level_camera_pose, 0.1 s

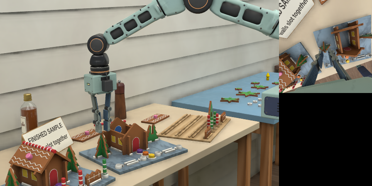R -138 428 1431, 0 100 0, 78 0 62, 21. Base. Camera 549, -1 22 98, 100 3 0
R465607608500600500578500562021 B500500500

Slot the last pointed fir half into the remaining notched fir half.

R472601614500600500582500557021
